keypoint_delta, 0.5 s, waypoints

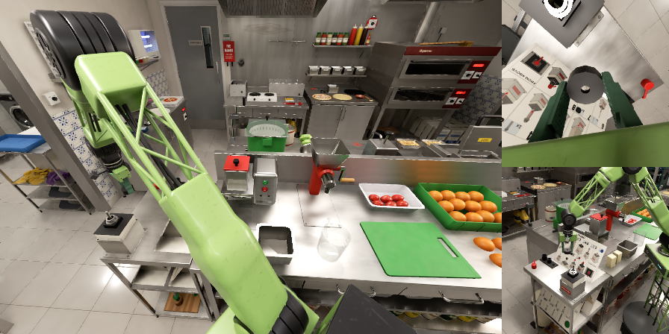R -568 607 633, 0 100 0, -81 0 59, 47. Camera 871, 0 60 80, 100 0 0

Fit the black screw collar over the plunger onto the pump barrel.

R470500444504500546497499452
